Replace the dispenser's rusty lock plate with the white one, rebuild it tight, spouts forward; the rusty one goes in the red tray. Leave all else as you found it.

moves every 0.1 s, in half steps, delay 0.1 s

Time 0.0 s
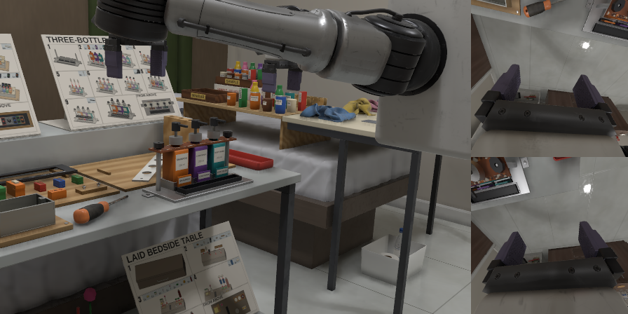C513 R531539611500600500568500573094e608505635 L451525520500600500569500573094e465492440

hold
B500500502
B500500509
B500501518
B500502528
B500502536
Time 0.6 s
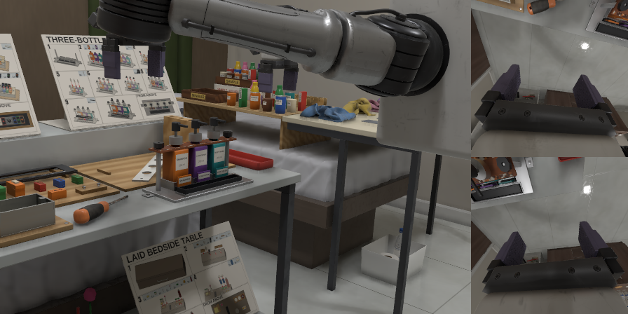C513 R527539609500600500566500575094e605505635 L450525514500600500566500575094e466492436

B500503544
B500503552
B501504560
B501504566
B501504572
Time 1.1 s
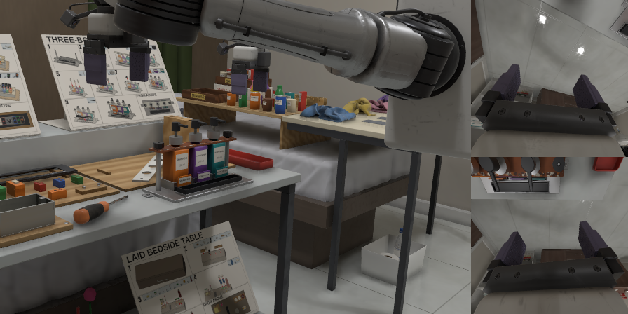C513 R504539589500600500549500587094e573505631 L448525481500600500549500587094e481492407

B501504576
B501505580
B502505583
B502505585
B502505586
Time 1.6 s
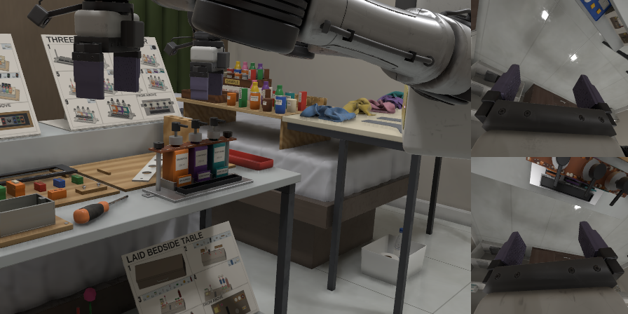C513 R479539555500600500522500598094e533505615 L457525436500600500522500598094e509492374

B503505586
B504504584
B503504582
B503504579
B503504575
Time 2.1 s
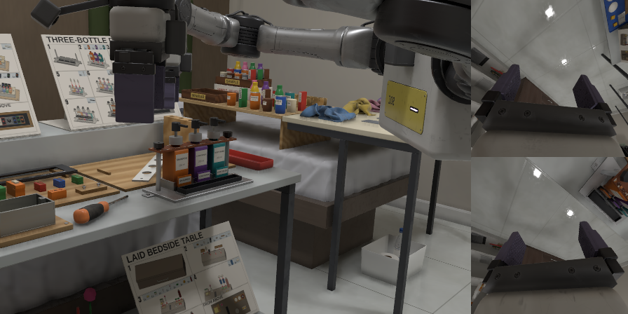C513 R464539515500600500492500600094e498505588 L478525394500600500492500600094e547492351

B503503569
B503502564
B503502557
B502502550
B502501541
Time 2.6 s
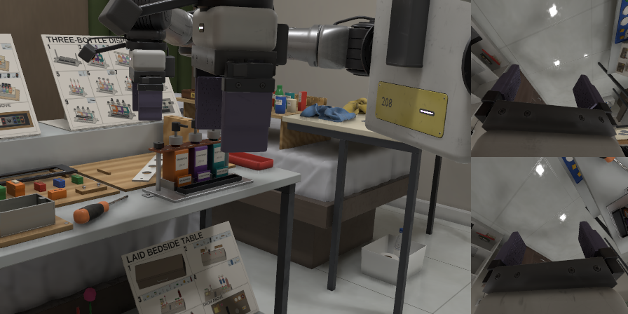C513 R461539483500600500470500595094e477505562 L502525368500600500470500595094e578492341

B502501533
B501501524
B501500514
B500500506
hold
